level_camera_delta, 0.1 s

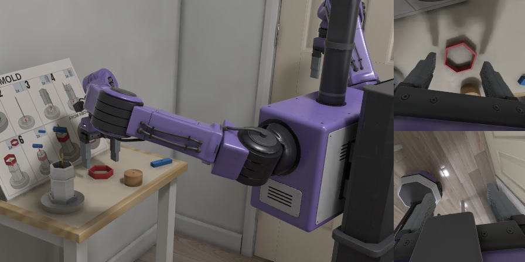R 464 434 1873, 0 100 0, 70 0 71, 94. L -227 602 1397, 0 100 0, 76 0 65, 79. Base. Camera 648, 2 34 94, 100 -6 0

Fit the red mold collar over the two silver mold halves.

R500500500 L501504500500500500500 B500500500
